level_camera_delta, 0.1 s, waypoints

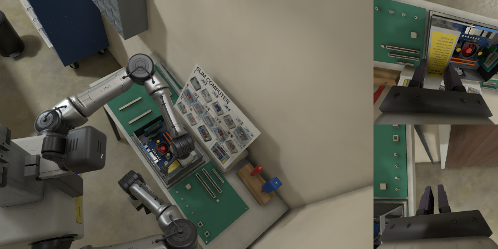R -72 1155 165, 40 82 -41, -71 0 -70, 13. L 55 1067 352, 1 100 0, -60 0 80, 40. Base. Camera 1254, 7 90 44, 100 -8 0

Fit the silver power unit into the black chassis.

R500499500500500500500 L501515500500500500490 B500500500
